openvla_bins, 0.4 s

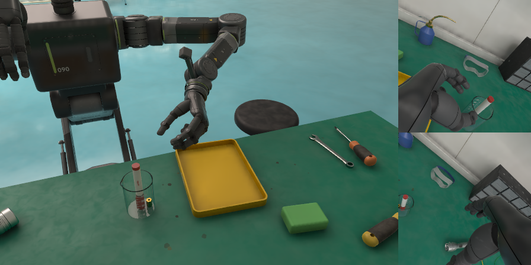R -330 -138 582, -1 82 58, 34 55 -77, 96, tips 15 -12 123, 21 106 124, 4 106 125, -13 107 122, -28 104 102. L -69 9 725, -70 68 -23, -64 -45 63, 42, tips 15 -18 124, 24 -75 125, 6 -75 125, -10 -40 66, -22 -39 60. Camera 588, 1 -82 -57

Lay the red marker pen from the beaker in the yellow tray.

128 128 128 128 128 128 255 128 128 128 128 128 128 128 128 128 128 128 128 128 128 128 106 162 118 104 107 149 111 128 128 128 128 128 128 128 128 128 128 128 128 128 128 128
